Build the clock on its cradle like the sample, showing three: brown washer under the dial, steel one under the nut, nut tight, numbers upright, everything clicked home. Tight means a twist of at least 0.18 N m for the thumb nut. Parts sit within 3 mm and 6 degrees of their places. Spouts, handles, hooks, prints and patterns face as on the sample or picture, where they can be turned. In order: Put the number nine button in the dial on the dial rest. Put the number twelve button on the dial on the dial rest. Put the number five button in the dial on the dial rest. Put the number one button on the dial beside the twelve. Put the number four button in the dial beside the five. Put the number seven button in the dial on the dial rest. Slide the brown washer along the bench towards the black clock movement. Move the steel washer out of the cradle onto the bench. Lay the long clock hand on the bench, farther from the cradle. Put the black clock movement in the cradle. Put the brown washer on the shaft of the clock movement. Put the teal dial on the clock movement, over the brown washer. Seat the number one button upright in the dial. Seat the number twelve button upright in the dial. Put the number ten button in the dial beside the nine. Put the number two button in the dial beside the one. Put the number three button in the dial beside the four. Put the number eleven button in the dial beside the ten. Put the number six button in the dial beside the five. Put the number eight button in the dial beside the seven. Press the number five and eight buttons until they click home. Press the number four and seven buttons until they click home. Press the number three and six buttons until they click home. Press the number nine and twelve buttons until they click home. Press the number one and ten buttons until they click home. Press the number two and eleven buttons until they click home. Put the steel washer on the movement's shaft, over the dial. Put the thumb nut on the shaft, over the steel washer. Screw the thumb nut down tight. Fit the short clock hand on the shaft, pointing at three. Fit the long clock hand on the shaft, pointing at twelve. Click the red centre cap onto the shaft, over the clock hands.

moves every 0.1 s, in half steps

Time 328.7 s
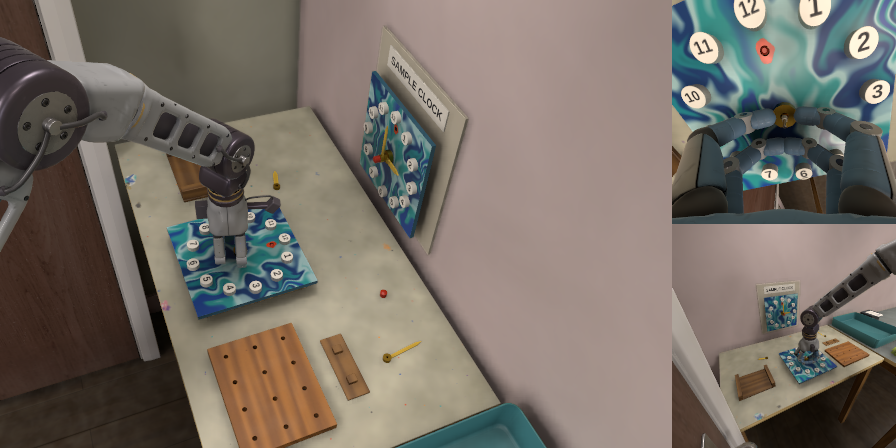C546 R474721439501600500516500401017t517485631i518518631m482505629r482495630e432597380

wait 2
Rt501515490i499477487m500481486r500520486
Rt500503498i500495498m500496498r500504498
Rt500499500i500500501m500501500r500499500
Ri500501500r500498500
Rt500500499m500501500
Rt500500499i500501499m500501499r500499499
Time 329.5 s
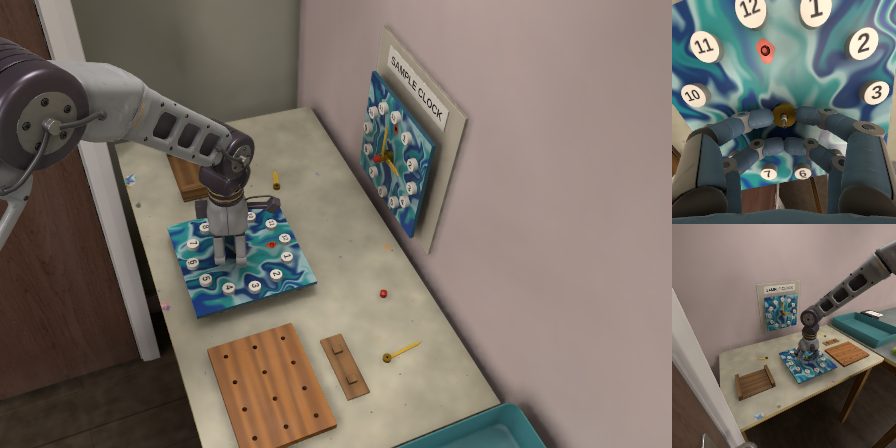C546 R473721439501600500516500401021t517482632i518520632m482506630r482492630e432597380

Rt500497499i500504499m500504499r500497499
Rt501495499i500507499m500511500r500490500
Rt501492499i500509499m500515501r500486501
Rt501495500i500508499m500514501r500486501
Rt501498501i500504500m500508501r500492501
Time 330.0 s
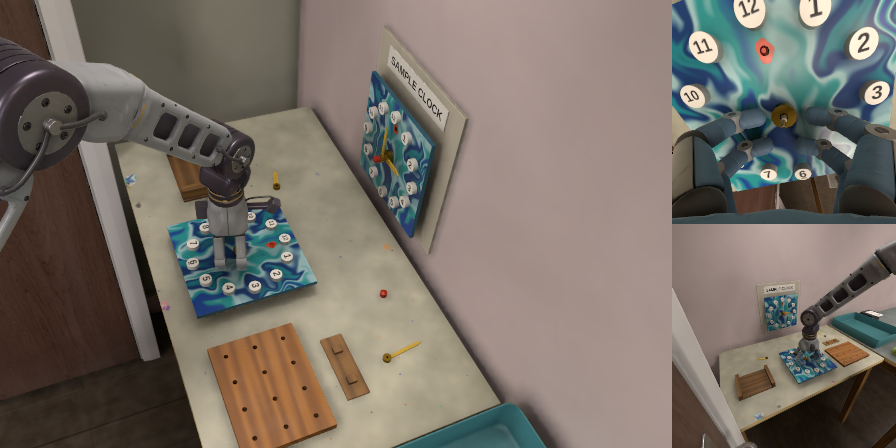C546 R474721439501600500516500401037t518475630i518528631m482520630r482480630e432597380

Rt500501500i500500499r500496500
Ri500498500
Ri500497500m500501500
Ri500497500
Ri500497500
Ri500497500
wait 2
